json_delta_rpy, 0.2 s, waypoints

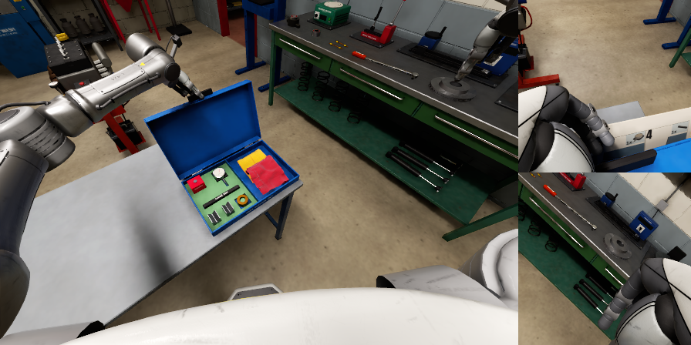R 546 -582 1331, -1 0 -100, 64 -77 -1, 11, tips 15 31 134, 17 70 136, 7 47 80, -11 43 71. L 841 128 1145, 0 -62 -79, -82 -45 35, 42, tips 14 -22 134, 25 -80 135, 7 -80 136, -11 -43 71. Base. Head -8 54. Camera 129 -12 1579, 58 -8 -81, -14 -99 0

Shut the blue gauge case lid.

{"right": {"position": {"x": 0.1, "y": 0.1, "z": 0.0}, "thumb": {"thumb_x": 0.3, "thumb_y": 0.0, "thumb_z": 0.0}, "index": {"index_x": -0.2, "index_y": -0.3, "index_z": 0.0}, "middle": {"middle_x": -0.1, "middle_y": -0.6, "middle_z": -0.4}, "ring": {"ring_x": 0.0, "ring_y": 0.0, "ring_z": 0.1}}, "left": {"position": {"x": -6.6, "y": -3.1, "z": 2.9}, "rotation": {"roll": 0.0, "pitch": -0.4, "yaw": 0.0}, "thumb": {"thumb_x": -0.3, "thumb_y": 0.3, "thumb_z": 0.0}, "index": {"index_x": -0.1, "index_y": 0.0, "index_z": 0.5}, "middle": {"middle_x": 0.0, "middle_y": -0.2, "middle_z": 0.0}, "ring": {"ring_x": -0.5, "ring_y": 0.0, "ring_z": 0.1}}, "head": {"pan": -0.1, "tilt": -0.1}}
